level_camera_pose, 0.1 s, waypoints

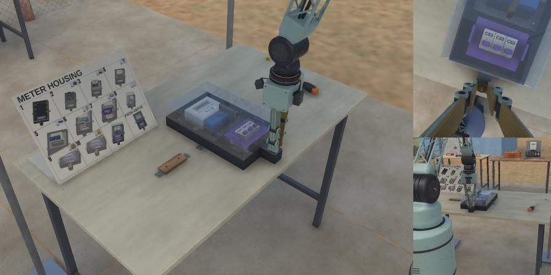R 228 889 1096, 0 100 0, 52 0 85, 26. Camera 966, 0 62 78, 100 0 0
R557722524500600500552500585026

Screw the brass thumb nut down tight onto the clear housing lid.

R557722524500600500551500586000
